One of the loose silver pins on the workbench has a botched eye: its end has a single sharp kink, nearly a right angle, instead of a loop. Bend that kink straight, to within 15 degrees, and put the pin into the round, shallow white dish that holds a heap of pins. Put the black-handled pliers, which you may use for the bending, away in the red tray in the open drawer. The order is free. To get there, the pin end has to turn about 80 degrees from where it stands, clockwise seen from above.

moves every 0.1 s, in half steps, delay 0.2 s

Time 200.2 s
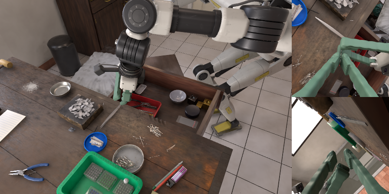C545 R467631376482514403564576499018e499610525 L474627376480594527504473596001e562557361

L502498499526476494500
L500500500526476494500
L499500503527476495500
L501500502527476495500
L500498500526476494500e518524475
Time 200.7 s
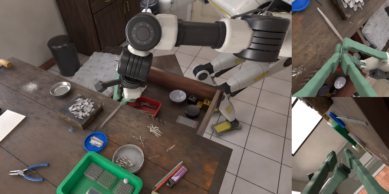C545 R468631376482514403564576499018e499610526 L474627376478587545480451585001e564563357

L498498501526476494500
L499500503526476494500
L500500500527476495500e533536469
L500500500527476495500
L498498501527476495500
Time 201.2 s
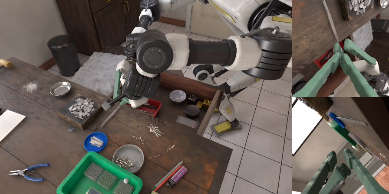C545 R467631376482514403564576499018e499610526 L474627377470574560458433561001e570571350

L498500501526476494500
L497500499527476495500
L497500502527476495500
L497500502527476495500
L497500502527476495500
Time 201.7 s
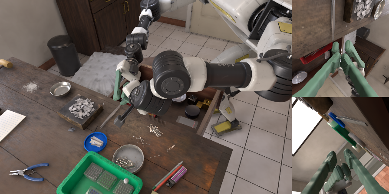C545 R467631376482514403564576499018e499610526 L473626377459560569443424532001e579583342

L497500499527478495500
L499500498521482497500e531546486
L499500498517486497500
hold
L500500500503496501500
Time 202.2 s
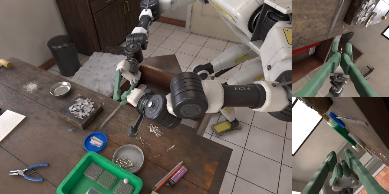C545 R468631376482514403564576499018e499611526 L473626377449548571436423507001e588595338

L499500503500498500500
hold
L500500500500502500500
L503500501495506503500e489502504
L505496501489510504500
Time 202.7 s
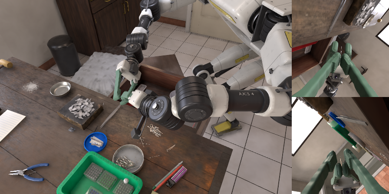C545 R467631376482514403564576499018e499610526 L473626377447547571436423503001e589596338

L509496504481514507500
L512494505477518509500
L510494506476520510500
L510494506473522509500
L510496506473522509500
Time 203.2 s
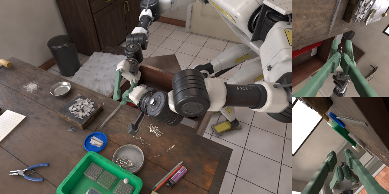C545 R467631376482514403564576499018e499610526 L475625378452553570442421521001e585591339

L508496505476520510500
L508498505476520510500
L508498505476520510500
L506498506476520510500
L504498507476520510500
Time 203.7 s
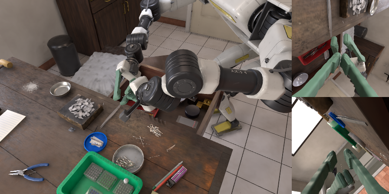C545 R467631376482514403564576499018e499610526 L477624379460565565457424549001e581583342

L503500505476520510500
L503500505476520510500e492468507
L501500506479516508500
L500500504484512505500
L501502502490506503500
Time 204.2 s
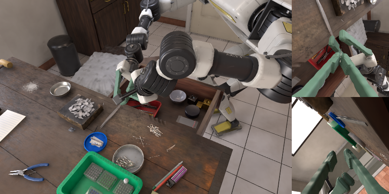C545 R468631376482514403564576499018e499610526 L478624381464575555477436573001e579576344

hold
hold
hold
L502496499
L508494498
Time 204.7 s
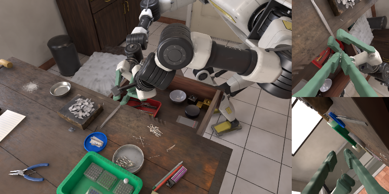C545 R467631376482514403564576499018e499610526 L478624381465577553480438576001e578576344

R501500502 L513492495500502500500
R501498506503500501500 L514490489498502501500
R502498520505500501500 L512492481493506504500
R505496532509498499500 L510496473488510507500
R509494546513498499500 L504502463482514508500
